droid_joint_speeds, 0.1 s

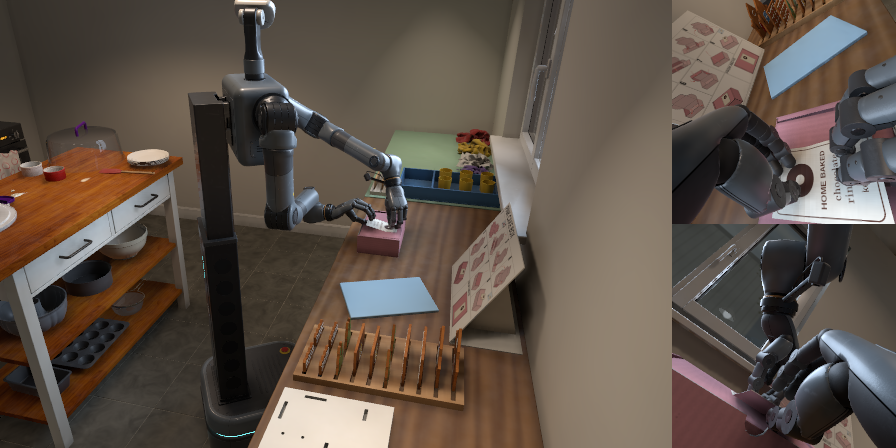R joints -4 9 -59 92 83 93 -82, 435 -85 98, 73 -49 -47, 38 -28 88, 17, tips 17 28 123, 25 62 125, 6 62 125, -14 63 120. L joints 55 18 -72 77 77 -49 -33, 505 -132 86, -1 2 -100, 5 100 2, 14, tips 16 -31 123, 25 -61 125, 6 -62 124, -13 -40 67. Torso joints 841. Base. Camera -268 -1627 891, 31 84 -44, 94 -34 2

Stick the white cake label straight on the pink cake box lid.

[-0.01, 0.01, 0.00, 0.03, -0.01, 0.00, -0.02, 0.82, 0.000, 0.000, 0.000, 0.000, 0.000, 0.000, 0.000, 0.000, 0.000, 0.000, 0.000, 0.000, -0.07, 0.13, -0.03, 0.23, -0.11, 0.02, 0.13, 0.78, 0.000, 0.000, 0.000, 0.000, 0.000, 0.000, 0.000, 0.000, 0.000, 0.000, 0.000, 0.000, 0.000, 0.000, 0.000, 0.00]
